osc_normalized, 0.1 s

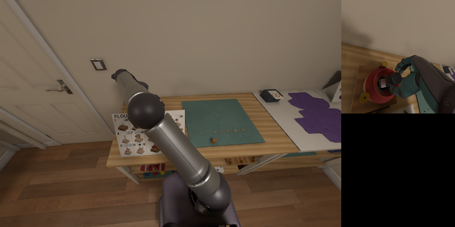R 643 303 240, 0 0 -100, 87 -50 0, 43, tips 16 18 124, 24 75 125, 7 76 125, -10 42 58, -22 41 52. Base. Camera 19 150 759, 65 -5 -76, -8 -100 0

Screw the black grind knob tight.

[-0.001, -0.002, -0.006, -0.003, 0.007, 0.307, 0.07, 0.000, 0.000, 0.000, 0.000, 0.000, 0.000, 0.000, 0.000, 0.000, 0.000, 0.000, 0.000, 0.000, 0.000, 0.000, 0.000, 0.000, 0.000]
